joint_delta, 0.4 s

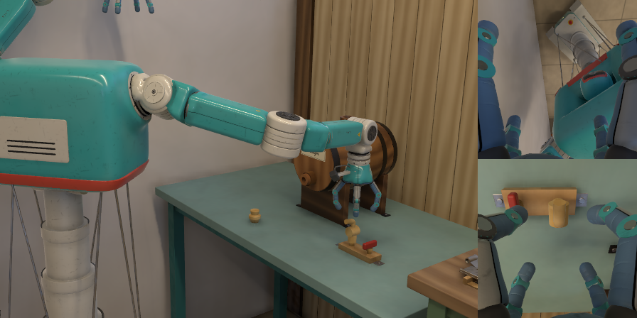R joints -23 75 22 72 80 -83 -33, 217 -756 131, 3 0 -100, 100 5 3, 76, tips 0 -45 123, 45 0 123, 0 45 123, -45 0 123. L joints 147 14 -92 36 -36 115 -30, 350 -57 641, 0 0 -100, 0 -100 0, 126, tips 0 73 123, 73 0 123, 0 -73 123, -73 0 123. Torso joints 446. Base. Camera -1355 -784 705, 94 21 -28, 22 -97 1

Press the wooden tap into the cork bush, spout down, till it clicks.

R523465459490472534497487t500508500i493500500m500493500r507500500 L500500500499500500500500 B500500500
